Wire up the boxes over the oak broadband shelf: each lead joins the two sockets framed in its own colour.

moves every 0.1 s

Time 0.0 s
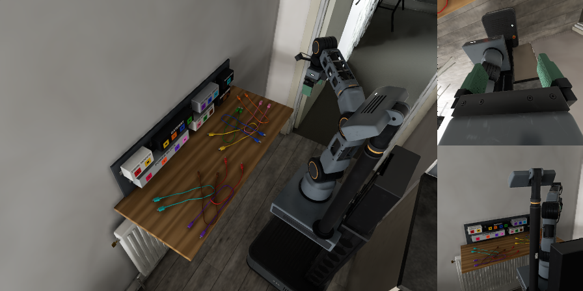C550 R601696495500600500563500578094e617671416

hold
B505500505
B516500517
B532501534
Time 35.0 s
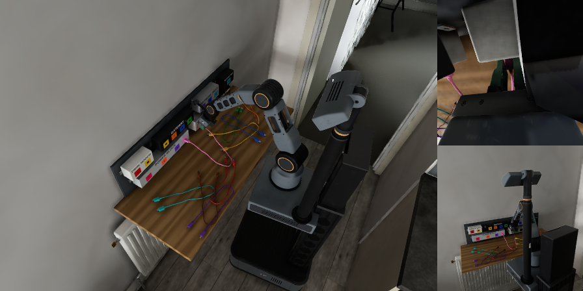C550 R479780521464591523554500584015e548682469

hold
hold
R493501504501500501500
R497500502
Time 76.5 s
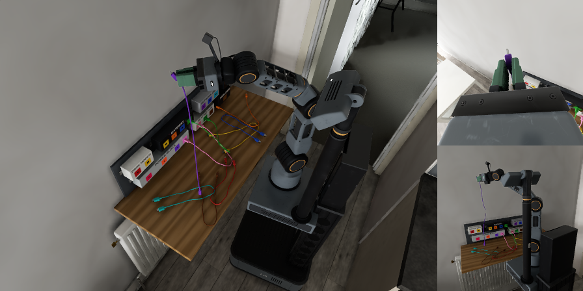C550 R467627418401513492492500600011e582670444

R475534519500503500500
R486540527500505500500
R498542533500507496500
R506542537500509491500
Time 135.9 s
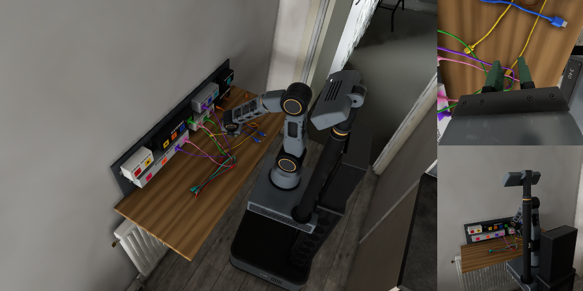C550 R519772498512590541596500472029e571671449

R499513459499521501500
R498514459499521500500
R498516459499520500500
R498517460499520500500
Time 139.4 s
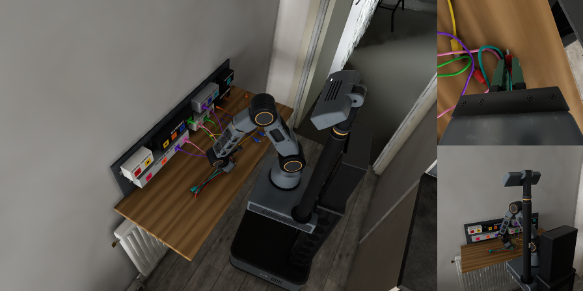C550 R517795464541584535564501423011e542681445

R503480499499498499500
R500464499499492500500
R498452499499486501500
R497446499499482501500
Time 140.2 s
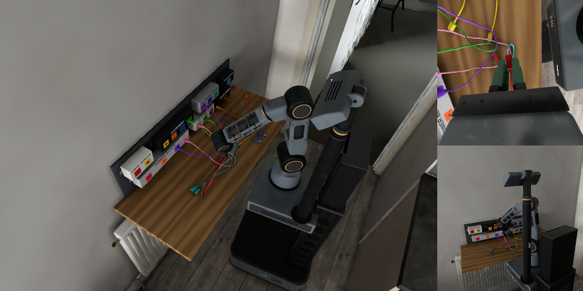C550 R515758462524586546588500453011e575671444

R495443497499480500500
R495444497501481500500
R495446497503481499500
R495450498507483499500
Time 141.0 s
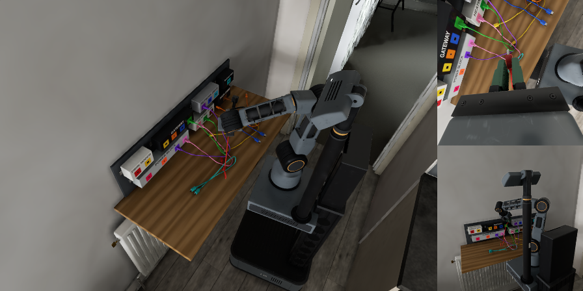C550 R511717461498576565600500503011e595672447

R495458499512484501500
R495458499512484502500
R495458499512484503500
R495457499512485504500
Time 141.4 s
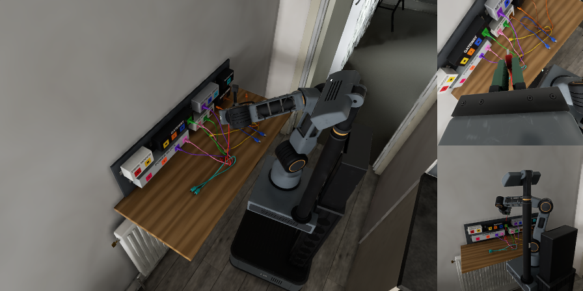C550 R509699460480564574597500526011e599673450

R494457498512485504500
R494457498512485505500
R495456498512484506500
R495455497511484506500
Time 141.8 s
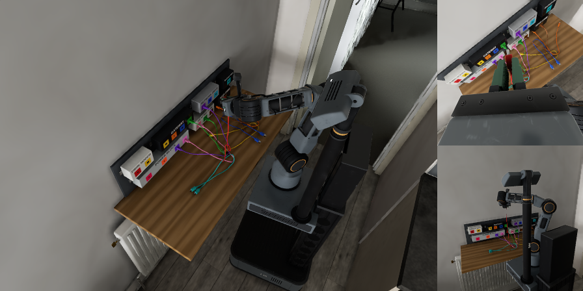C550 R506681459459549577588500547011e603674454

R495454497511485507500
R494453496511486508500
R494451497512486509500
R494448496512487510500
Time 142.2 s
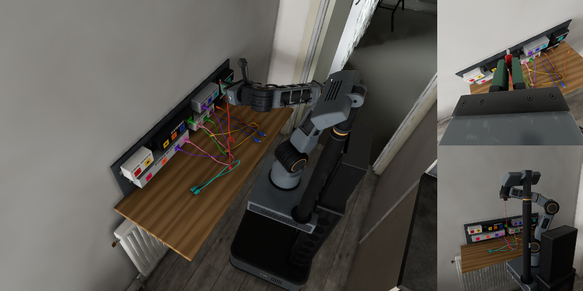C550 R504661457439531573577500564011e606676457

R495447496511488511500
R495446496509491510500
R495447497507494508500
R495455497504496504500
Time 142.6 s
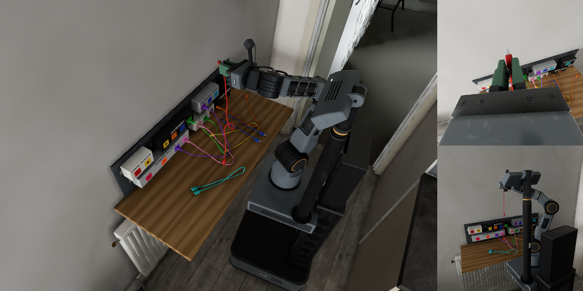C550 R502642456427514567568500573011e604675456

R497467499502497502500
R499482500
hold
R499499500
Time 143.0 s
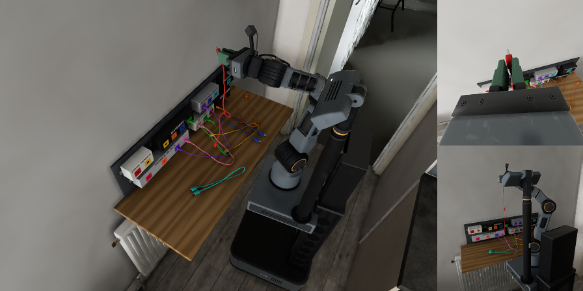C550 R501630455425510565565500576011e601674454

hold
hold
hold
hold
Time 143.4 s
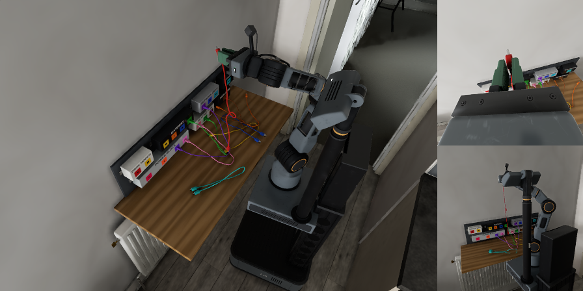C550 R501630455425510565565500576011e601674454

hold
hold
hold
hold
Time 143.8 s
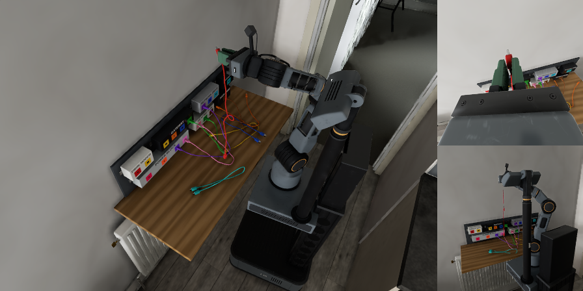C550 R501630455425510565565500576011e601674454

hold
hold
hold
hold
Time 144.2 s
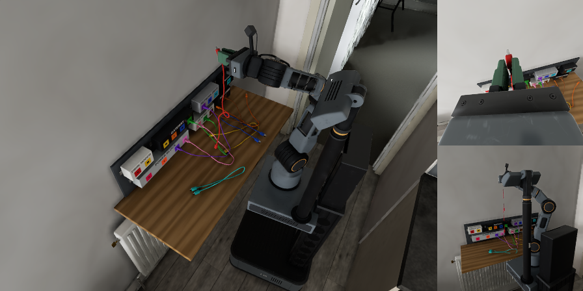C550 R501630455425510565565500576011e601674454

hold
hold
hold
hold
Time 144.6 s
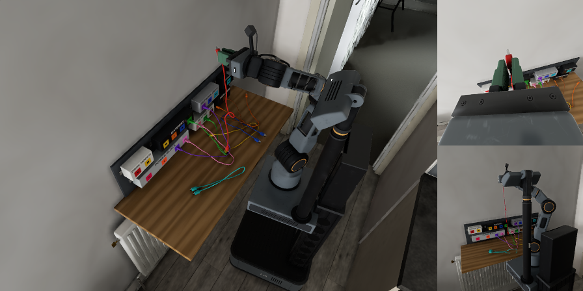C550 R501630455425510565565500576011e601674454

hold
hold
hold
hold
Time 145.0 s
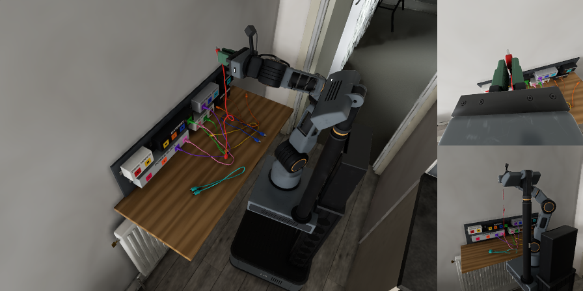C550 R501630455425510565565500576011e601674454

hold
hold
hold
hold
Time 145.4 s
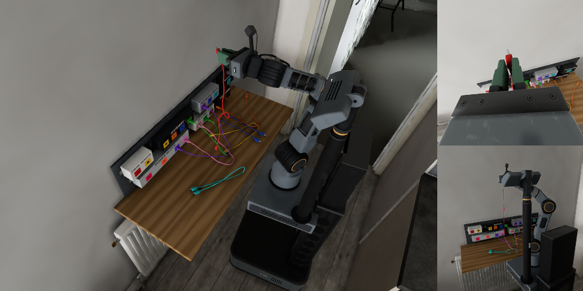C550 R501630455425510565565500576011e601674454

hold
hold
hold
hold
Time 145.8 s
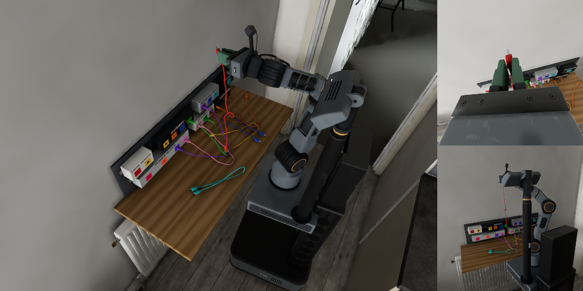C550 R501630455425510565565500576011e601674454

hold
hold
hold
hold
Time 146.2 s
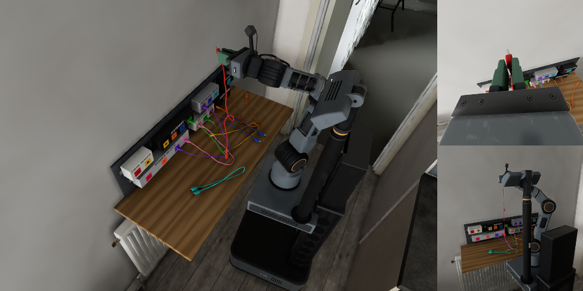C550 R501630455425510565565500576011e601674454

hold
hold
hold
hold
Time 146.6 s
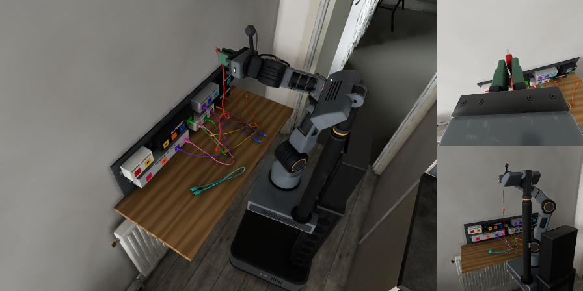C550 R501630455425510565565500576011e601674454

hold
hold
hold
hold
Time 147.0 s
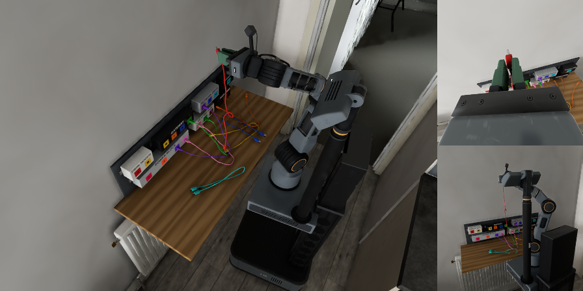C550 R501630455425510565565500576011e601674454

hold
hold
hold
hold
